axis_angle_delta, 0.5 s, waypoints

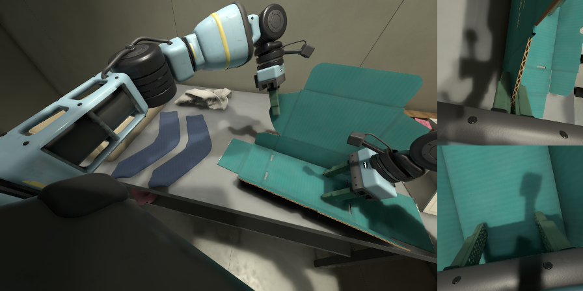R 542 -131 818, -2 39 -92, 100 4 0, 69. L 628 74 943, -20 -43 -88, -98 3 21, 3. Base. Head 30 47. Camera 217 39 1191, 59 34 -73, 50 -87 0

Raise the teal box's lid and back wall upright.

right position: -0.1 -0.1 -1.4; rotation: -0.78 0.41 -0.48 0.7; gripper: 7.0
left position: 1.0 -0.1 0.0; rotation: -0.17 -0.33 -0.93 20.9; gripper: 0.0
base: 0.0 0.0 0.0
